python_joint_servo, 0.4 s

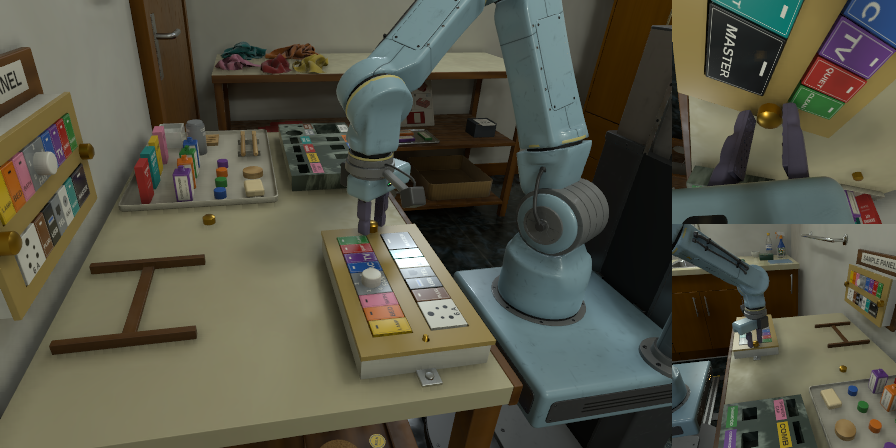R joints -117 -21 -100 125 -43 63 69, 410 17 53, 0 -1 -100, 80 60 -1, 28. Torso joints 321. Camera 576 600 388, -17 -86 -48, -98 19 2
arm.servo_j([-2.047, -0.365, -1.753, 2.185, -0.755, 1.105, 1.196])
arm.gripper.move(0.028)
torso.move(0.321)

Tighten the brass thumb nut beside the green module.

arm.servo_j([-1.986, -0.518, -1.554, 2.214, -0.959, 1.222, 0.461])
